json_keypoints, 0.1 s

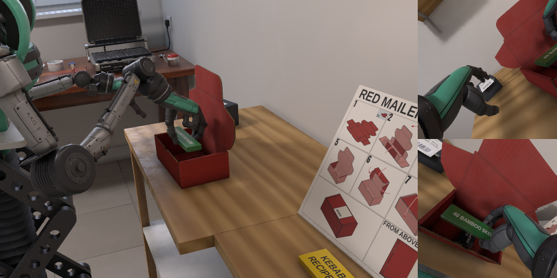R 440 -2 100, 0 1 -100, 100 6 0, 34, tips 14 18 125, 24 68 126, 6 68 125, -10 43 55, -22 42 50. L 407 258 123, 57 -7 -82, -81 10 -57, 73, tips 15 -3 125, 24 -91 126, 6 -91 125, -10 -40 67, -21 -39 59. Base. Camera 178 -1133 543, 25 90 -36, 95 -30 -8
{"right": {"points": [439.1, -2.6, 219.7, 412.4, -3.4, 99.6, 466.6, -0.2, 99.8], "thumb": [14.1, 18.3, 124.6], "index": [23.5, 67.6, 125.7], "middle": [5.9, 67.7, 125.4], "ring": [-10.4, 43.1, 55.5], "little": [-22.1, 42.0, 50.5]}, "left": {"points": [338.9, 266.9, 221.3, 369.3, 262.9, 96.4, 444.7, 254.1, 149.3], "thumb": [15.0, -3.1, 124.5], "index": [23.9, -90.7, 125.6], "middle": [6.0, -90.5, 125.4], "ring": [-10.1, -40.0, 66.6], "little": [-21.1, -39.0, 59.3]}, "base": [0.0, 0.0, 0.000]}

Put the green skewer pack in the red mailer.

{"right": {"points": [448.3, -0.2, 197.4, 428.9, -0.5, 77.3, 468.5, 1.8, 77.5], "thumb": [15.6, 38.2, 120.6], "index": [22.5, 58.5, 123.5], "middle": [5.6, 59.7, 122.5], "ring": [-10.6, 43.4, 55.4], "little": [-21.3, 41.1, 50.9]}, "left": {"points": [339.0, 266.6, 221.3, 369.4, 262.7, 96.4, 444.8, 253.8, 149.2], "thumb": [15.1, -3.2, 124.5], "index": [23.9, -90.9, 125.6], "middle": [6.0, -90.7, 125.5], "ring": [-10.2, -40.1, 66.5], "little": [-21.5, -39.1, 59.3]}, "base": [0.0, 0.2, 0.000]}
